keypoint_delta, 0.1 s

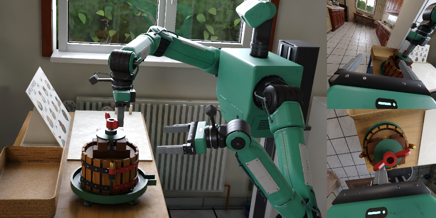R -106 523 1373, 0 100 1, -17 -1 98, 0. L 40 489 1175, -96 20 17, 15 -13 98, 110. Base. Camera 801, 2 32 95, 100 -7 0

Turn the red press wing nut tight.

R475500485502500501496500499 L500500500500500501500500501 B500500500
